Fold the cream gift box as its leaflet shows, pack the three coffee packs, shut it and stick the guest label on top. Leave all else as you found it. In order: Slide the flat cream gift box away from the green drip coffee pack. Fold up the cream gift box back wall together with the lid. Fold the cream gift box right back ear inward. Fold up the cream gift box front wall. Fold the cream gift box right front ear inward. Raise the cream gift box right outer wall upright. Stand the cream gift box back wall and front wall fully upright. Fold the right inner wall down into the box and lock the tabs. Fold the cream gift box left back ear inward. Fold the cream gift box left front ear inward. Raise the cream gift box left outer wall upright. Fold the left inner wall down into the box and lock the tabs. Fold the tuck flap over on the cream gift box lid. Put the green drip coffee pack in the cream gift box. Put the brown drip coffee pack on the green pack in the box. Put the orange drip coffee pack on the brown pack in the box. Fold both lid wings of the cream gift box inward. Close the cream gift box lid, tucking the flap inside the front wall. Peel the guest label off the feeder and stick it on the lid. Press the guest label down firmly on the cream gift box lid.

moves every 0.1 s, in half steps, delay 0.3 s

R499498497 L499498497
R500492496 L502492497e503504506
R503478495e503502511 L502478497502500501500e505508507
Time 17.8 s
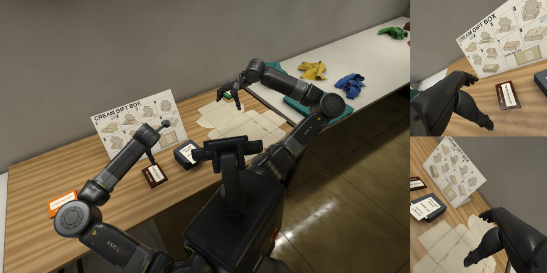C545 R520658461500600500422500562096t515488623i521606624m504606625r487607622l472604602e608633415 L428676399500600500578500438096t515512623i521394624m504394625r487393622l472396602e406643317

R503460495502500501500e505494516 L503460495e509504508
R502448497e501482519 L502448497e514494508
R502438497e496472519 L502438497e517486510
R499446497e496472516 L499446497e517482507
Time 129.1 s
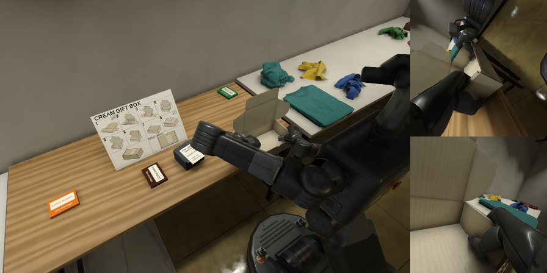C545 R602727474480580557535452580002t526531623i520552626m504543623r487548621l473549609e681709416 L551725442493595530413509452005t516462623i521442625m504441625r488439621l472438609e496626377

L502498505529496526500t500490497
L502498505526498524500t500491497e501522503
L502498505523498520500i500503500r500501500l500501500
L502498505521498516500e493534492
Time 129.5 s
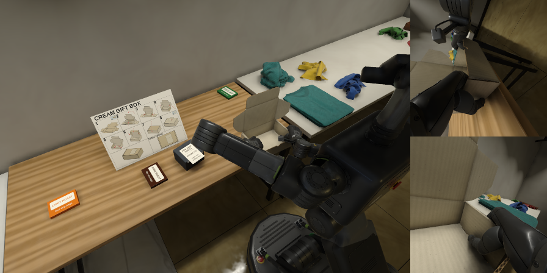C545 R602727474480580557535452580002t526531623i520552626m504543623r488547621l473549609e681709416 L550725443476584549413503451006t516462623i521442625m504441625r488440621l472438609e498627379

L500500504517498514500t498491497i500503499l500501500e493532492
L500506504512500511500e497534494
L502516504t498490497i500504499m500503499l500501500
L501526503r500501500e498538492
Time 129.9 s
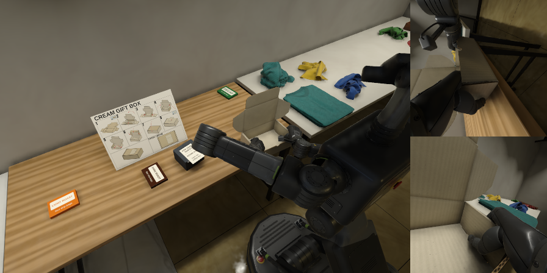C545 R602727474481580557535451580002t526531623i520552626m504543623r488547621l473549609e681708416 L550724444465573559413500450006t517462624i521442626m504441625r488440622l473439609e497632377

L501534503501500503500t498491497e497546489
L499540502t500490497i499506498r500501500l500501500e499550490
L497542501e499548490
L497544501r500501500
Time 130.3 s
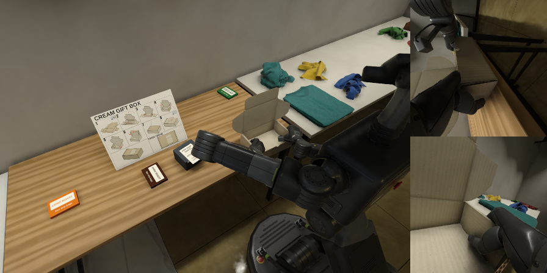C545 R602727474481580557535451580002t526531623i520553626m504543623r488547621l473549609e681708416 L550725444464571561414499450006t514463624i521443625m504442624r488441622l473440609e496637375

Ll500501500
L496538500r500501500
R499502506500500500500 L499502506500500500500
Lr500501500l500501500
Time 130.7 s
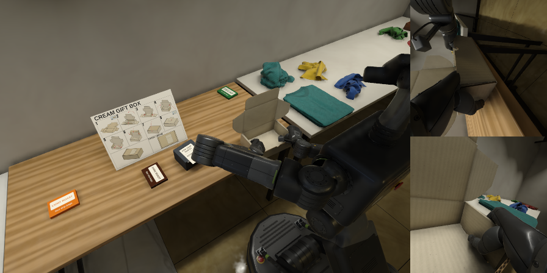C545 R602727474481580557535451580002t526531623i520553626m504543623r488547621l473549609e680708416 L551726445465573559414500449006t512465624i520445625m504443624r488442622l473441609e495639375

hold
hold
Li500503499r500502499l500501500
hold
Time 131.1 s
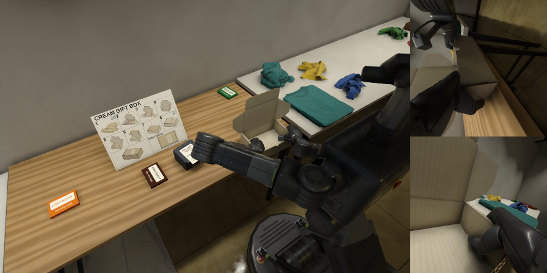C545 R602726475481580557535451580002t526530623i520552626m504543623r488546621l473549609e680709416 L550726445466575557414499449005t513464624i520445625m504443624r488442622l473442609e495637375

L501504498
R496502500 L498504499t501489496r500501500e494516487
R487502502 L491504500e490520478
R473502503498496499500 L478504499503498502500i500504498e484520468
R456502505 L461504501e482520460
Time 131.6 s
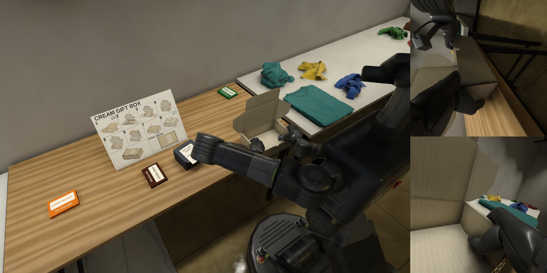C545 R602726475481579557535451580002t526530623i520552626m504543623r487547622l473549609e680709416 L550726445465574558414499449006t513464624i521444625m504443624r487443621l473443609e495638374

R442502509501494498500 L448504503503496499500t500489497l500501500e480518454
R434502511501494498500 L441504503503496499500r500502499
R434502511500494500500 L441502503
R440502509500494500500 L445502503502498501500l500501499
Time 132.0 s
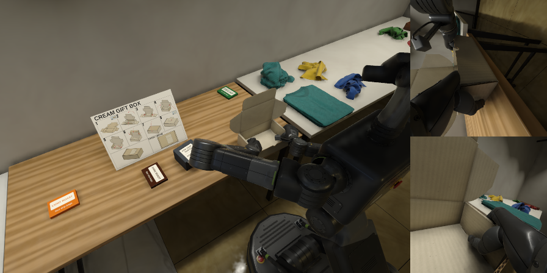C545 R596726476480580557534452581002t526530623i520552626m504543623r487547622l473549609e677709417 L545726445464574557415499448006t514464624i521444625m504443624r487443622l473443609e493640370

R449502508 L454502504502496501500t499489496
R463502504501496498500 L469502503r501501500
R478502502 L481508501t498489496
L490518501l501500500
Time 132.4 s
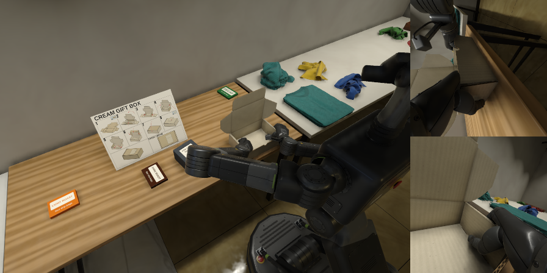C545 R583726478478580556531451582002t526530623i520552626m504543623r487547622l473549609e664710419 L533726446462574556417499444006t514464624i521444624m504443624r487443621l473443609e490639362

R496502500500498500500 L497522501
L497522501t503489497l499500500
Ll499500500
hold
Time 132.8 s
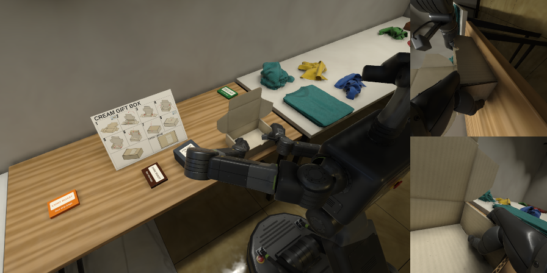C545 R581726479477580556530451582002t526530623i520552626m504543623r487547622l473549609e662709419 L531726446462574555417499444005t513464624i521445624m504443624r488443622l473443609e489640361

hold
R497504498t496503499i500495498
R499504497t499500500i500499500
Rt500499500i500501500m500501500r500501500l500501500
R498500499t499498500i500501500m500502500r500502500l500502500
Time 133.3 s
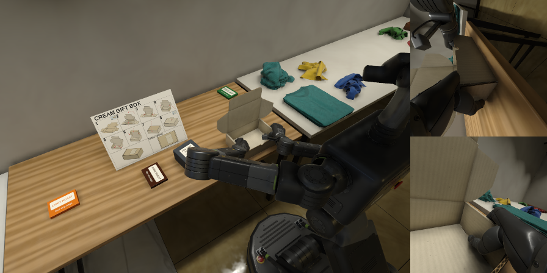C545 R581726479477580556530451582002t526530623i520552626m504543623r487547622l473549609e662709419 L531726446462574555417499444006t513465624i521445624m504443624r488443622l472443609e489640362

R499484497t499497500i500501499m500503500r500503500l500503500
R500464496t499496500i500502499m500504500r500503500l500504500e501498510
R504440493t495490501i500513500m500512501r500511500l500511500e499496513
R507426488t492486501i500518499m500523502r500522501l500521500e496496511
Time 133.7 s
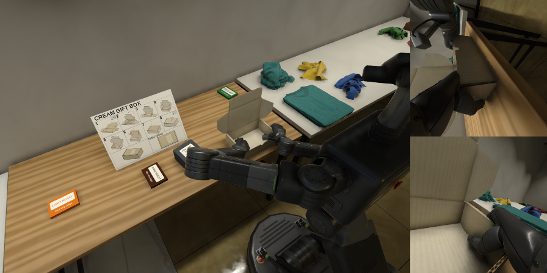C545 R581726478477580556530451582006t526529623i520556627m504545623r487550622l473551609e662710419 L531726446462574555417499444005t513465624i521445624m504443624r488443622l472443609e489640362

R517420475t492483501i500522498m500525502r500523500l500523500e498500503
R519422462503498499500t494482501i500518499m500523501r500521499l499520501e502500501
R500426472512486495500t497482500i501516500m500520500r500519499l500517500e504494514 L497520498
R471430490523472492500t498485500i501514500m500519500r500519500l501514498e505486532
